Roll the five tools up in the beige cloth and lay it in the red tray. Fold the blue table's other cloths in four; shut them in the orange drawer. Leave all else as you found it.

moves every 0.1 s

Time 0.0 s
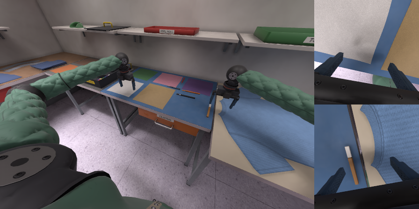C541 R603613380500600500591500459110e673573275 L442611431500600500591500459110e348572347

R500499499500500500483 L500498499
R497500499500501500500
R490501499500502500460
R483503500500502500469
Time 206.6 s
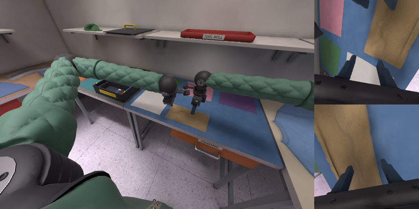C541 R560618374500600500544500590067e659548297 L526604381525582552464557426051e390547379

R500509499
R499512500
R499513500
R499512499
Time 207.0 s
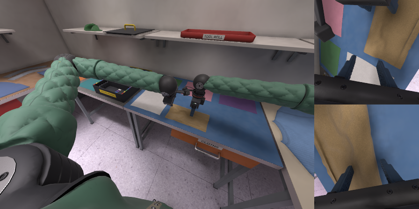C541 R559623374500600500543500590067e658551298 L526604381525582552464557426051e390547379

R500508499
R500504499
R500501499
hold
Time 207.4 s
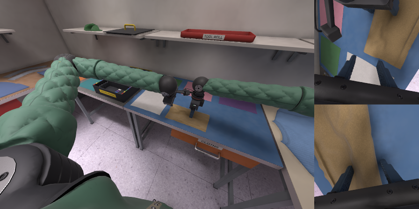C541 R559626374500600500544500590067e658553298 L526604381525582552464557426051e390547379

R501499499500500500497
hold
hold
R500498499500500500497
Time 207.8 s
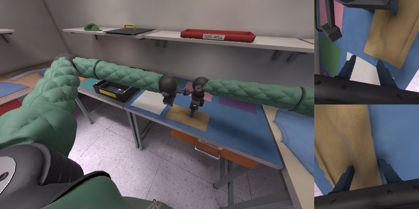C541 R559626374500600500543500590064e658553298 L526604381525582552464557426051e390547379

hold
hold
R500499499501500500497
hold
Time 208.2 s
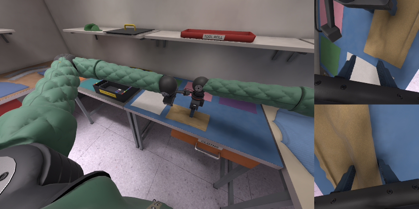C541 R559626374500600500543500590058e658553298 L526604381525582552464557426051e390547379

R501499499500500500497
hold
R500498499500500500497
hold
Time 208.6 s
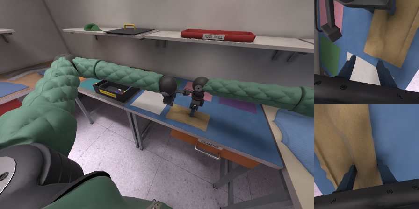C541 R559626375500600500544500590052e658553298 L526604381525582552464557426051e390547379

R500498499500500500497
hold
R501499499500500500497
hold
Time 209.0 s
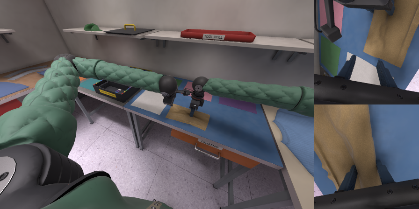C541 R559626375500600500543500590046e658553298 L526604381525582552464557426051e390547379

R500499499500500500497
hold
R500499499501500500497
hold
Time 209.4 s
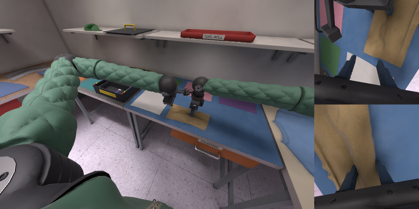C541 R559626375500600500543500590043e658553298 L526604381525582552464557426051e390547379

R501498498500500500500
hold
R500499499
hold
hold
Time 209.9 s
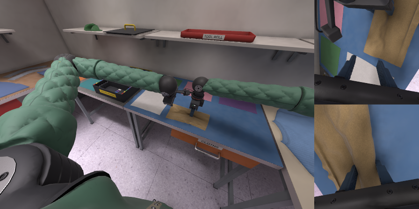C541 R559626374500600500544500590043e658553298 L526604381525582552464557426051e390547379

hold
R501497499497500502500
R501495499494500504500
R500494499490500505500
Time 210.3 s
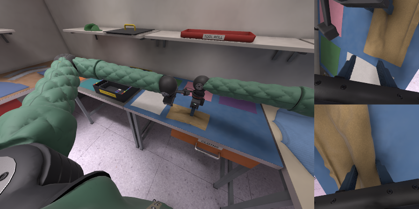C541 R559626374497600494543507590043e658554298 L526604381525582552464557426051e390547379

R500493499488500506500
R500492500487500506500
R501492501487500507500e492508508 L501498499
R501493501486500507497e491508509 L504499499
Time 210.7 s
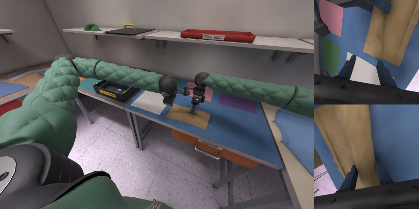C541 R560624375488596475542528586043e656557300 L526605381525582552464557426051e390548379

R501493500486500507500e490509510 L507500499
R501494500487500506500 L511502499
R502492501487500506500 L513500499
R501493501486500507500 L514500498
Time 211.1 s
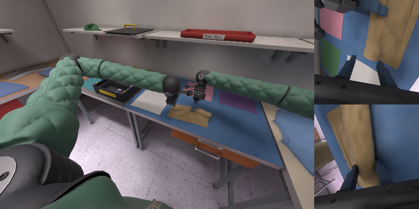C541 R560621376479587456538549579041e653559303 L530605381525582552464557426051e395548381

R501495500487500507500 L514501498500500500497
R501495500487500506500 L515501499
R501495500487500506500 L515501499
R500495500487500507500 L514501499
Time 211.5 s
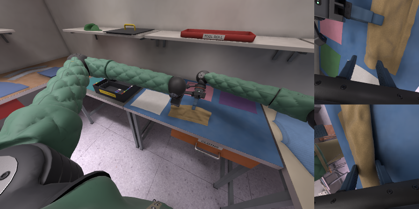C541 R560619376471575440533566568041e649564306 L536606381525582551464557426048e401548383

R501496500487500507500e487513510 L513501499
R501496500487500506500 L513501499
R501495500489500505500 L512500499
R500496500492500504500 L509499499
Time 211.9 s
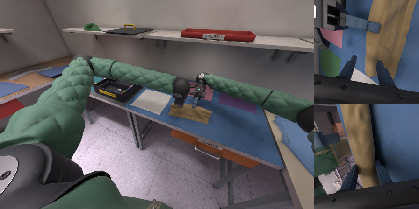C541 R560618377465561429526579555041e646568308 L541607381525582551464557426048e407549385

R501497500495500503500 L507499498
R501498499497500501500
L501499499
hold
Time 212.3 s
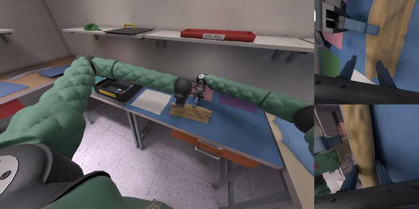C541 R560618377464557426525582552041e644570309 L542607381525582551464557426048e409549386

hold
hold
hold
hold
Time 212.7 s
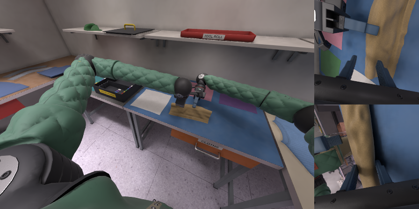C541 R560618377464558426525582552041e645570309 L542607381525582551464557426048e409549386

hold
hold
hold
hold
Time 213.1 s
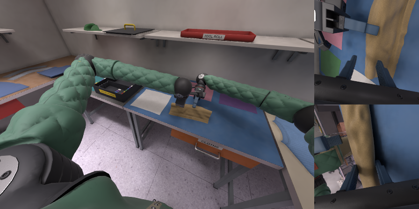C541 R560618377464558426525582552041e645570309 L542607381525582551464557426048e409549386

hold
L502501498
L504503497500500500503
L506506497
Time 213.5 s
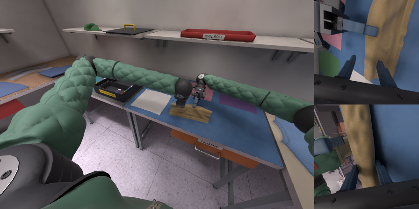C541 R560618377464558426525582552041e645570309 L543608381525582551464557426051e409550386

L508508497
L508509497
L507509498
L505509502
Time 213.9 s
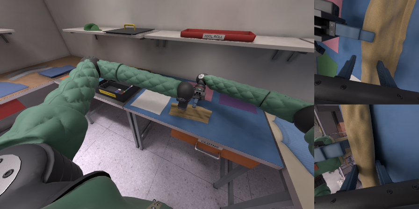C541 R560618377464558426525582552041e644570309 L546613380525582551464557426051e413552387

L504509504e505504502
L504509505e504505501
L504509505
L504509505
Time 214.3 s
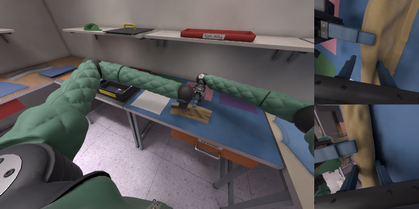C541 R560617377464558426525582552041e644570309 L548617383525582551464557426051e414554387

L503507504
L503505503
L502503502501500500497
L502500502
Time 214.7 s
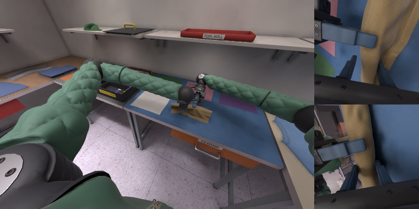C541 R560617377464558426525582552041e644570309 L549620385525582552464557426048e415555387

L502497502500500500497
L502496502
L502496501500500500497
L501497501
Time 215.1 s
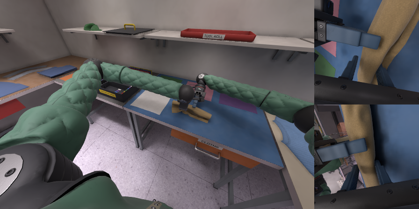C541 R560617377464558426525582552039e644570309 L549619386525582552464557426042e415555388

R500499498500500500497 L501497500500500500497
hold
L501498499500500500497
R500498499500500500497
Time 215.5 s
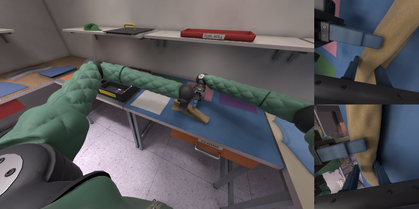C541 R560617377464557426525582552033e645570309 L549619386525582551464557426036e415555388

L500498499501500500497
R500499499500500500497
L500499499500500500497
R500499498500500501497 L501499499
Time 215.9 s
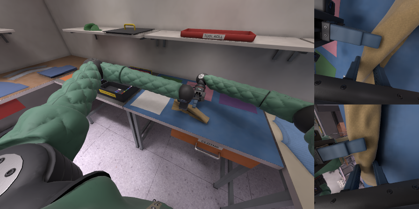C541 R560618377464557426525582551028e644570309 L549619386525582552464557426032e415555388

R500498498 L501498499500500500497
R500498499500500500497 L500498499
R500498499 L500499499500500500497
R500499498500500500497
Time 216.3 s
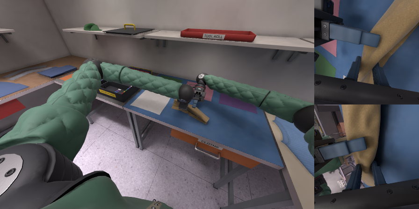C541 R560617377464557426525582551023e644570309 L549619386525582551464557426028e415555387

L501498499500500500497
R500499498500500500497
hold
R499499498500500500497
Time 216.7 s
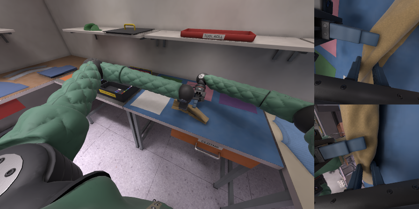C541 R561617377464557426526582551019e644570309 L549619386525582551463557426028e415555387

hold
hold
hold
hold
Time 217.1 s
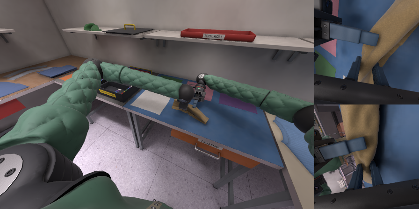C541 R561617377464557426526582551019e644570309 L549619386525582551463557426027e415555387

hold
hold
hold
hold
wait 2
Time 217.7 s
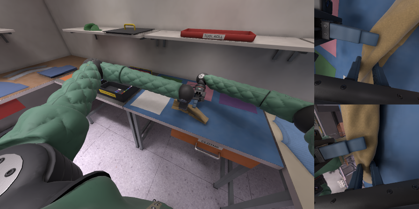C541 R561617377464557426526582551019e644570309 L549619386525582551463557426027e415555387

hold
hold
hold
hold
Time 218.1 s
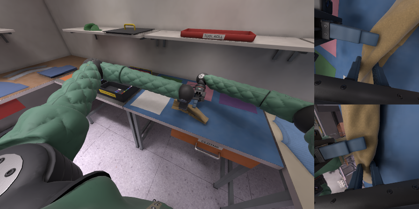C541 R561617377464557426526582551019e644570309 L549619386525582551463557426028e415555387

hold
L501498499500499499497
hold
hold
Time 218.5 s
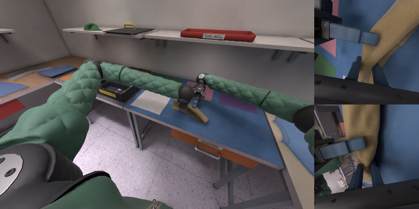C541 R561617377464557426526582551019e644570309 L549619386525582551464557426027e415555387

L502498500
hold
hold
hold
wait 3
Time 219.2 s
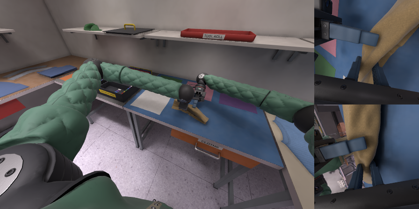C541 R561617377464557426526582551019e644570309 L549619386525582551464557426027e415555387

hold
hold
hold
hold
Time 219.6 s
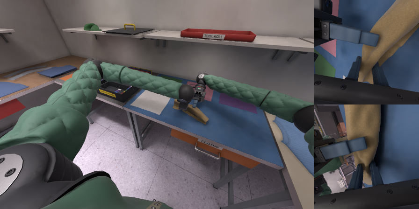C541 R561617377464557426526582551018e644570309 L549619386525582551464557426026e415555387

hold
R499500498500500501503 L501498499501500499497
hold
L501498499500499500500
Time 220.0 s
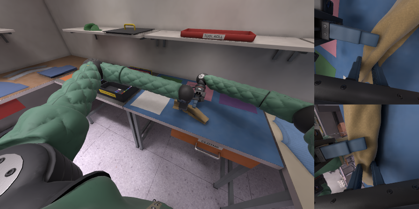C541 R560617377464557426525582551022e644570309 L549619386525582552464557427025e415555387

R500499498501500500497 L501497499500499500497
hold
hold
hold
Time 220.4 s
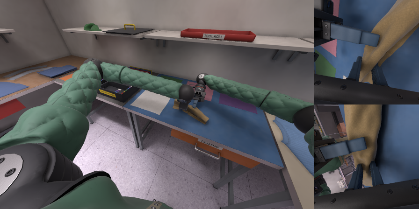C541 R561617377464558427525582552019e645570309 L549619386525582552464557426024e415555388

L501498500500500499497
R500498499500500500510 L501498499500500500507
R502495502 L501498499500499500500
R504492506500500500513
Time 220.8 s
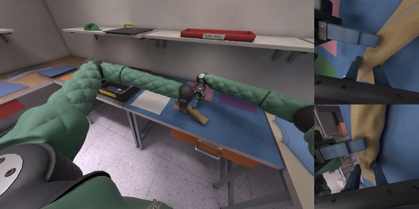C541 R561617378464557426525582552032e644570309 L549619386525582552464557426031e415555388

R507488511 L500499499500500500497
R510487512501500499504
R514488508505500498500e499487502
R518489504509500496505e506478497 L501498499500500500497
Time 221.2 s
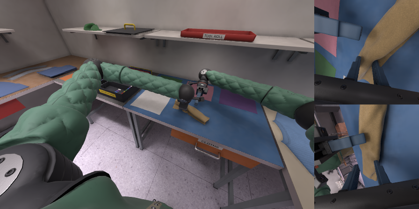C541 R566612382465561429527579555041e644566310 L549619386525582551464557426025e415555387

R520488502511500495500e509479494 L501498498
R520489501511499495504e509485493 L500499498500500500497
R521490502511500495500e509487493
R520490502510500495504 L500499499500500500497
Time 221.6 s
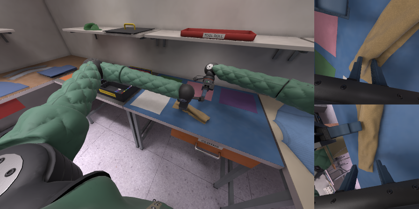C541 R574608384470574440532567567049e649556306 L549618386525582551464557426019e415555388

R518490501509500495500
R515491501508500496500 L501498499501500500497
R512493500506500497500
R508496500504500498500 L500499499500500500497
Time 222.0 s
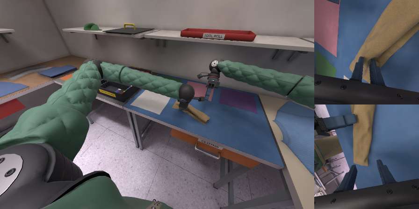C541 R580605385475581448536558573049e654552302 L549618386525582552464557427013e415555388

L500499499
L500499499500500500497
R500498499
L500498499500500500497
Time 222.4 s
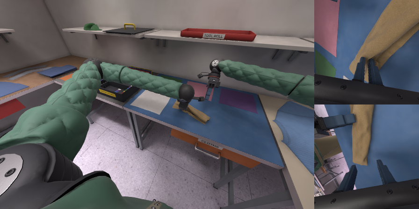C541 R580605385475582448536558573049e654551301 L549618386525582551464557426004e415555388

hold
L500498499500500500505
R500498498
hold
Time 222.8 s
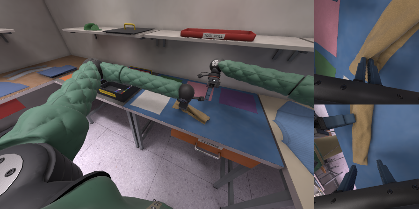C541 R580605384475582448536558573049e654551301 L549618386525582551464557426008e414555387

hold
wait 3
L501499498500500500512
hold
hold
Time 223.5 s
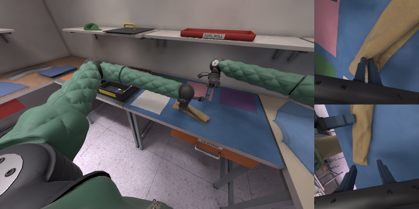C541 R580605384475582448536558573049e654551301 L549618386525582551464557426016e415555388

hold
L499496498500500500503
L498491495
L496487493500500500505
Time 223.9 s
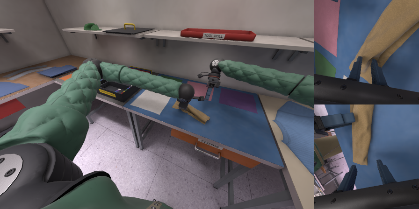C541 R580605384475582448536558573049e654551301 L549617385525582551464557426023e414554387

L493484493499501501500
L489486498496502503504
Re496504505 L484491506491504506500e485489496
R501499499 L481496514488506508505
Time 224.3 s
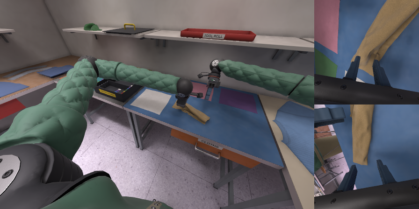C541 R580605384475582448536558573049e654552301 L544613385523586545459550424032e409551386

L480498517487506509500
L479500517487506509504
L480498517488507508500
L479497517488507508504
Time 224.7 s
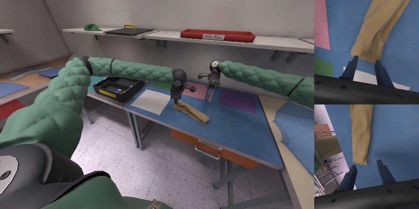C541 R580606384475582448536558573049e654552301 L535613393515595526447530421041e402549384

L479496517487507509500
L480496516487506509504
L482497514489505508500e503498501
L484497512491505506500e504499501
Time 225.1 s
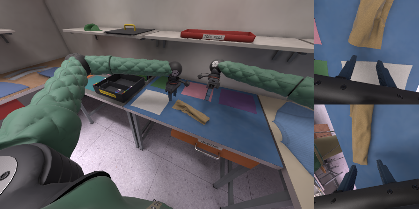C541 R581606384475582448536558573049e654553301 L527613400505600508437509423049e399548382

L489497509493504505500e503499501
Re495505505 L492498505495502503500e507502502
L497497502498501502500e505502502
Le504503502
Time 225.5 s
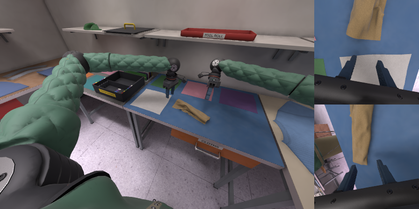C541 R581604384475582448536557574049e654551301 L523611403500600500434500425049e399545382

hold
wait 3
L501499499
hold
L501499498
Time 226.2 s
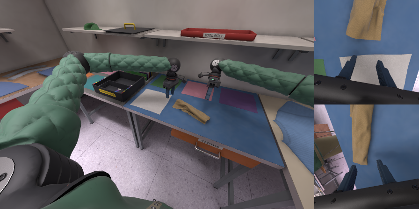C541 R581604384475582448536558573049e654551301 L523611403500600500434500425049e399545382

hold
hold
R502499496504502500505 L501499500499500498504
R503500493507504499511 L502501500497500496510
R506500489511505499500 L503502500494501494500
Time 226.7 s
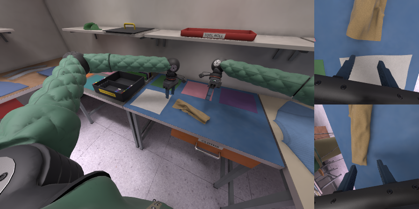C541 R581605383474584453538554575059e657551298 L524611403502600498434500425059e398546382

R506500487513506498508e519498478 L504502500493502493506
R508500486515508498500e522498473 L504503501493501493500e502509501
R507500486515508498506e522500472 L504503501493501492505e498513499
R508501486515508499500e521503471 L503503501493501492500
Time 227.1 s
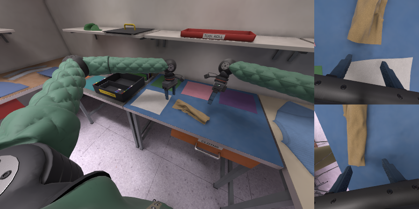C541 R584606378473593474548536580073e667550286 L525614404513598488432499426070e395551381

R508502486514508498506e519503472 L503504501492501492506
R509501487514508498500e517502473 L504503501492501492500
R508500487515508498507 L504502501493501492505
R508499486515508498500 L503502501493501492500
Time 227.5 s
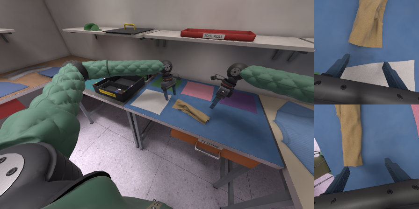C541 R587607373474597497558517580086e676549272 L527616405524594476431499428081e393556380

R508499486514507499506 L503502501493501493506
R506501486514507500500 L503502501493501493500
R504504486514506502504 L504503501493501492506
R499508484513505506500 L503503501492501492500
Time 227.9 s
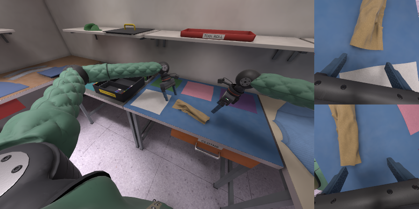C541 R590608368476595520566501575096e683551259 L528617406533588466430499429093e391561380

R495511482512504510504 L503502502492502492505
R494513481511503512500 L503502502493502492500e505512501
R494512482511503512505 L503502501493501493506
R493512482511503512500 L503502501493501493500
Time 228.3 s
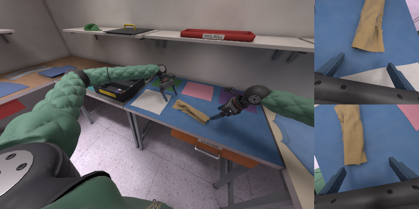C541 R587614361463585537570499571105e688560243 L529619407542580456428499431104e391566379

R493513482512502512504 L503503501493501492504
R494511484511502511500e505517470 L503501501493501493500
R494509485510502510500 L502501501494501494500
R495506488507502508500 L501500501495501495500
